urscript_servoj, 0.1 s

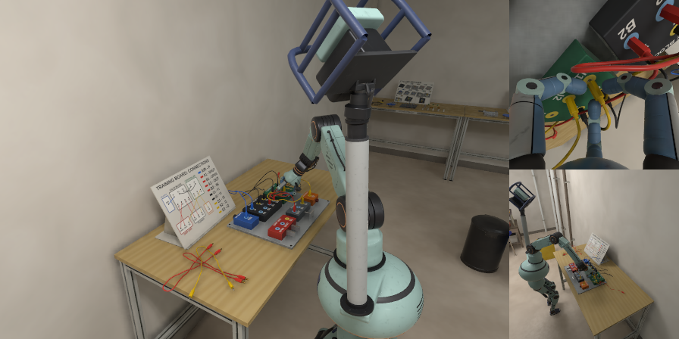R joints 52 50 82 58 42 -113, 477 -437 887, 54 12 -83, 79 28 55, 23, tips 0 -19 132, 17 10 133, -17 10 133. Torso joints 290. Base. Camera -204 926 1661, 48 -78 -39, -85 -53 0
servoj([0.9066, 0.8773, 1.4395, 1.0121, 0.7396, -1.9795])
rq_move(213)
set_thumb([0.000, -0.019, 0.132])
set_index([0.017, 0.010, 0.133])
set_middle([-0.017, 0.010, 0.133])
set_torso([0.290])
set_base([0.000, 0.000, 0.0000])

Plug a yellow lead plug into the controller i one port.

servoj([0.8605, 0.8774, 1.3629, 0.7361, 0.7414, -1.6960])
set_middle([-0.018, 0.010, 0.133])
